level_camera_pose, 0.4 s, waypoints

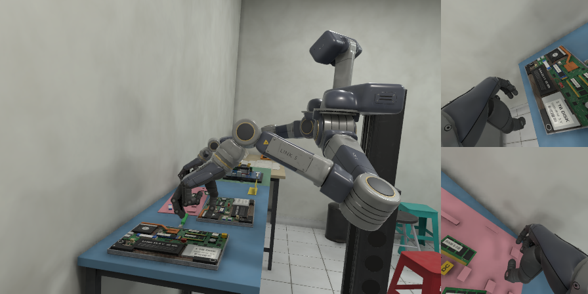R -136 367 1510, 1 100 -1, -100 1 7, 23, tips 16 21 107, 17 73 108, 6 43 74, -10 41 66, -21 39 60. L -46 251 729, 0 100 0, 100 0 2, 52, tips 15 -13 124, 24 -80 125, 7 -80 125, -10 -40 66, -22 -39 60. Base. Camera 404, 1 11 99, 100 -7 0
R466592627501600499400501507023t500500500i500500500m500500500r500500500l500500500 L489563432500600500600500502052t500500500i500500500m500500500r500500500l500500500 B500500500

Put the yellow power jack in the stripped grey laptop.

R471590620500600499407500464015t501505500i501492500 L488563432500600500600500502052t500501500l500499500
